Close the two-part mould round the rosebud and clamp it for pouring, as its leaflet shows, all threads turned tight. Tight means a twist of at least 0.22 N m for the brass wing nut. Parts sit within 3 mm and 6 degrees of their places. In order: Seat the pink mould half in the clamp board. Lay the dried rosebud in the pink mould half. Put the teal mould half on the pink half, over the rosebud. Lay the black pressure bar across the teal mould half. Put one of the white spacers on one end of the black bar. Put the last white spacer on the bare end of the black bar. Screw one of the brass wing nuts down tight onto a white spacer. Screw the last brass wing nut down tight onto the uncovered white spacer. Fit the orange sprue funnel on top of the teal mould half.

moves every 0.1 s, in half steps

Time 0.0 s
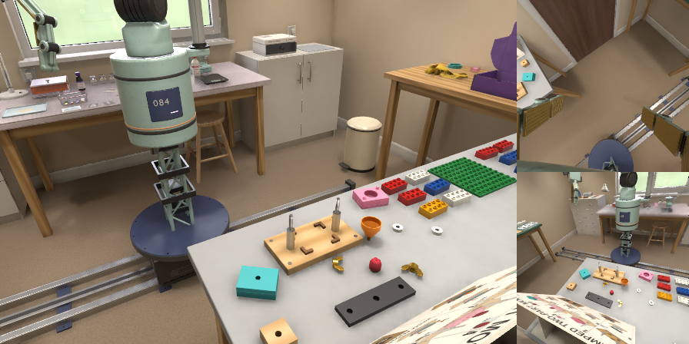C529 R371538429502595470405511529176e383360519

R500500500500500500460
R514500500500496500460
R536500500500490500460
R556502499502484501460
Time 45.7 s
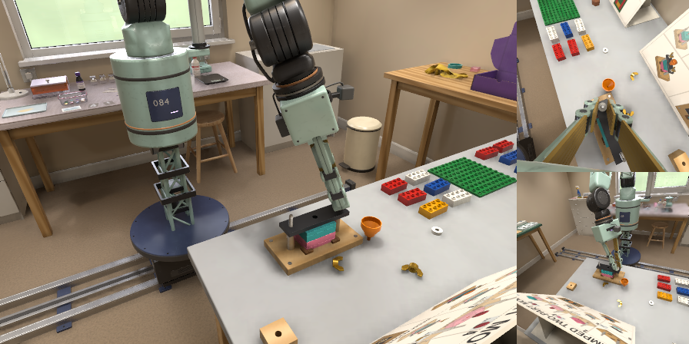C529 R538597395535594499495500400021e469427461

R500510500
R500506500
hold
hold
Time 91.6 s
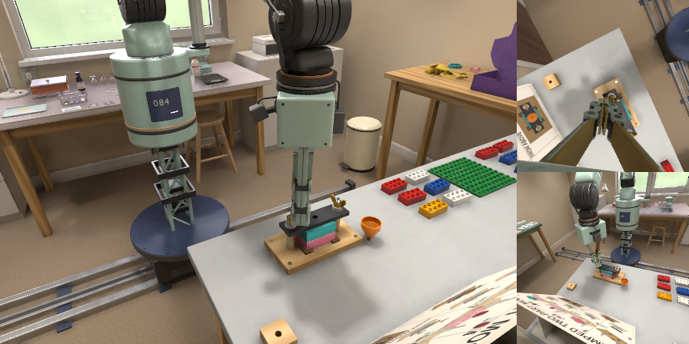C529 R516594376500600501512499599000e470436455

R439500505
R444500515
R468500526
R490498544
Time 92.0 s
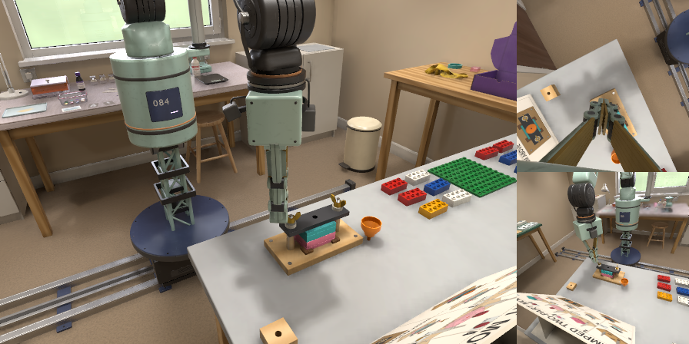C529 R507594378501600500512500599000e464430456

R502498554
R512500549
R528500531
R548502511
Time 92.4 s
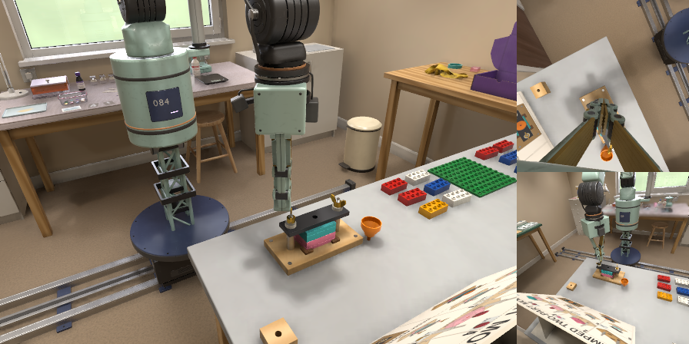C529 R510594388500600499512501599000e467426460

R564502495
R557502483
R535500473
R509498458
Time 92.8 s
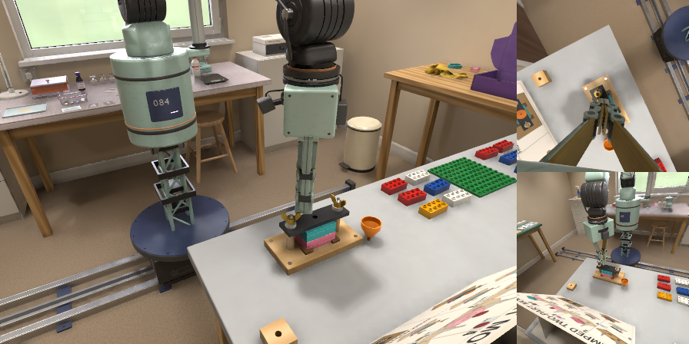C529 R520594384499600500512500599000e473432460

R498502446
R485502451
R472502469
R453500490
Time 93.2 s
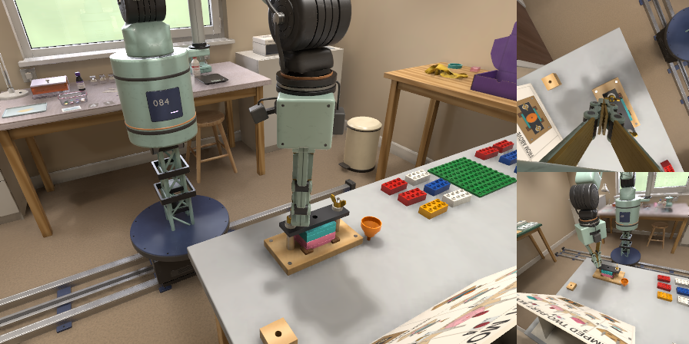C529 R516594376500600501512499599000e470437455

R437498503
R443500517
R467500528
R491500542
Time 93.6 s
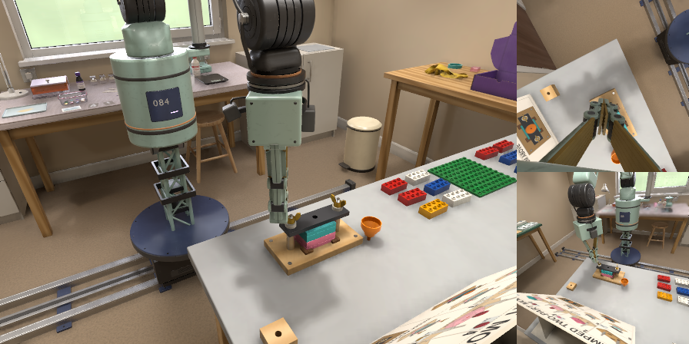C529 R507595379501600499512501599000e464430456

R500500553
R512500549
R529500532
R549502509
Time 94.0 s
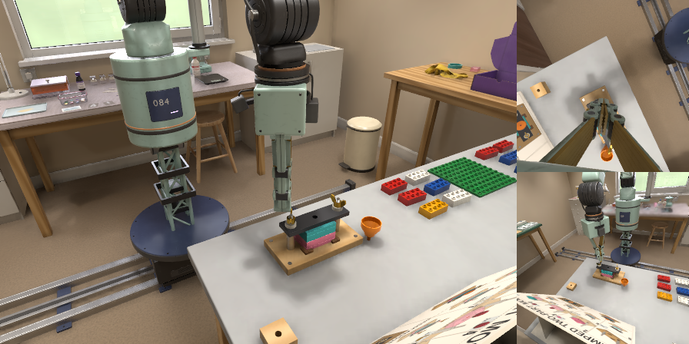C529 R509594387501600499512501599000e467426460

R563502497
R556500485
R535500473
R510500456
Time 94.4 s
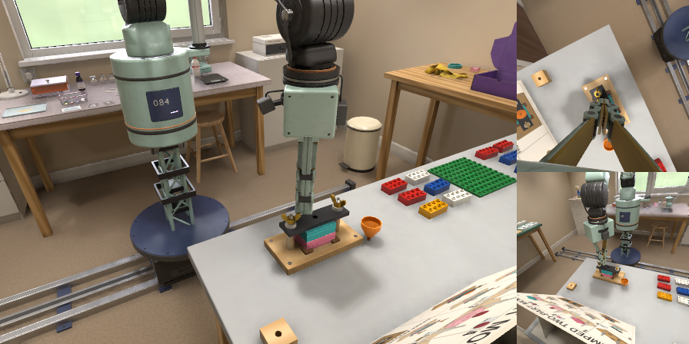C529 R520594384499600500512500599000e473432460

R498502446
R485502451
R471502471
R453500490
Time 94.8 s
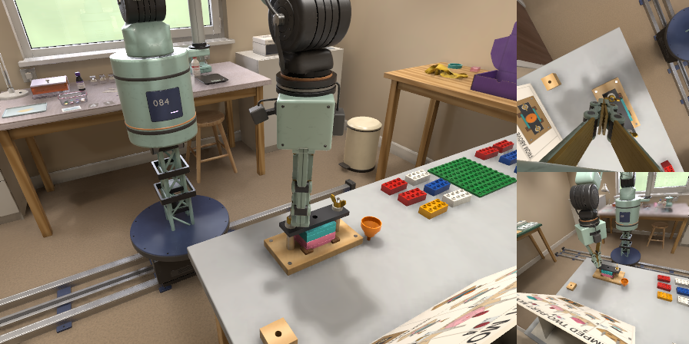C529 R516595376500600501512499599000e470437455

R437498503
R442498514
R465500527
R491500542
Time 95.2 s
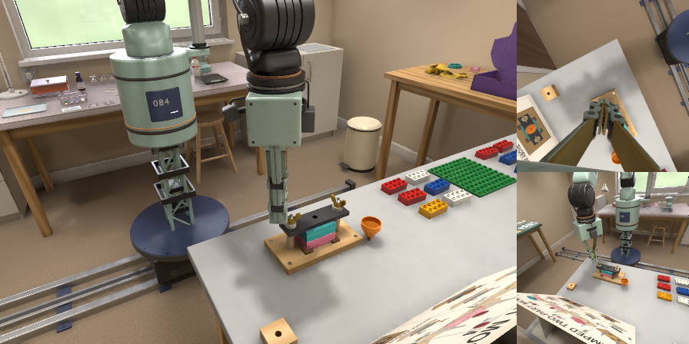C529 R507595379501600499512501599000e464431455

R502500554
R515500549
R529500532
R548502511
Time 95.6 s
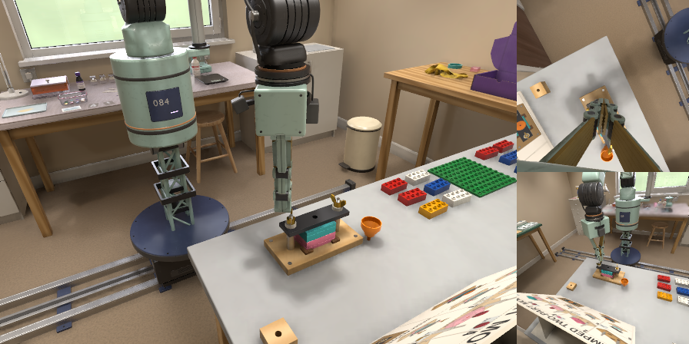C529 R510595388500600499512501599000e467426460

R563502497
R556500485
R535500477
R512500482
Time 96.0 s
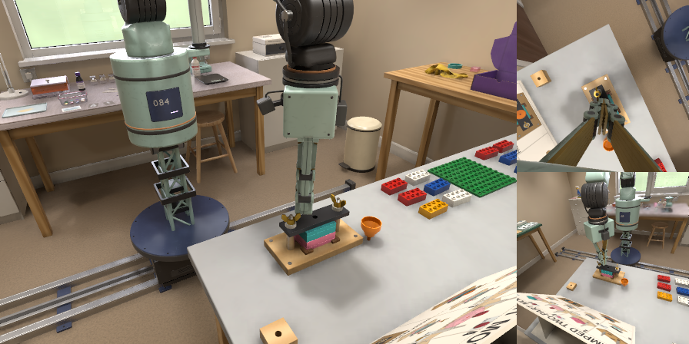C529 R520595385499600500512500599000e473432460

hold
hold
hold
hold
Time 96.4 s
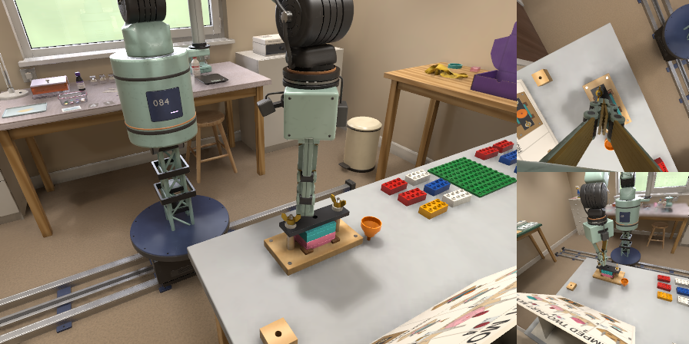C529 R520595384500600500512500599000e473432459

R499488502
R496478499500500500522
R474480492
R454494483
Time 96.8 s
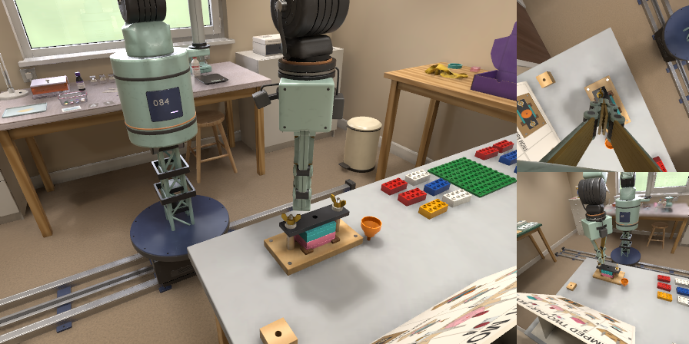C529 R517592383500600499512501599001e471430460

R460508485
R485510494502500501505
R500516500
R503516499499506502500
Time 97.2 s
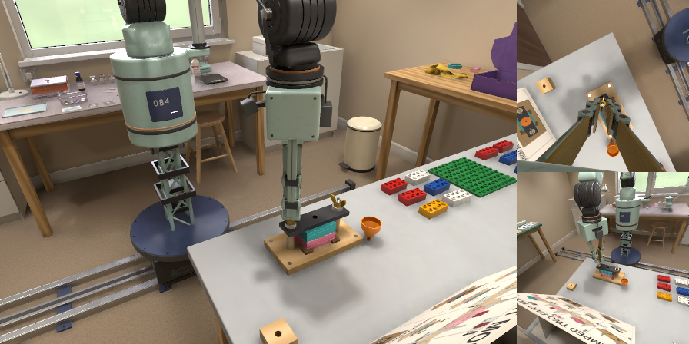C529 R513594382500600500512500599013e468431458

R500508500500534500500
R500502500500566500500
R500500500500582500500
R500500500500584500500
